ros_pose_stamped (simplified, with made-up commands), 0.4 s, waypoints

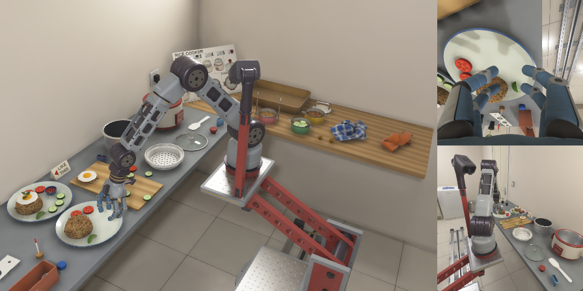R 575 549 74, 16 23 -96, -97 24 -10, 39, tips 18 -27 147, 18 28 147, -18 27 146, -18 -27 146. Base. Camera -320 1442 1183, 37 -75 -55, -88 -47 4
pose: {position: {x: 0.5747, y: 0.5491, z: 0.0743}, orientation: {x: -0.614, y: 0.776, z: 0.041, w: 0.135}}
gripper: {position: 0.0393}
thumb: {thumb_x: 0.0182, thumb_y: -0.0271, thumb_z: 0.1465}
index: {index_x: 0.0184, index_y: 0.0282, index_z: 0.1467}
middle: {middle_x: -0.0184, middle_y: 0.0273, middle_z: 0.1463}
ring: {ring_x: -0.0184, ring_y: -0.0270, ring_z: 0.1463}
base: {forward: 0.0000, left: 0.0000, turn_left: 0.000}

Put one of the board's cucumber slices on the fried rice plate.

pose: {position: {x: 0.5578, y: 0.3915, z: 0.0648}, orientation: {x: -0.439, y: 0.899, z: 0.003, w: 0.007}}
gripper: {position: 0.0383}
thumb: {thumb_x: 0.0182, thumb_y: -0.0279, thumb_z: 0.1470}
index: {index_x: 0.0184, index_y: 0.0267, index_z: 0.1467}
middle: {middle_x: -0.0184, middle_y: 0.0274, middle_z: 0.1462}
ring: {ring_x: -0.0184, ring_y: -0.0271, ring_z: 0.1463}
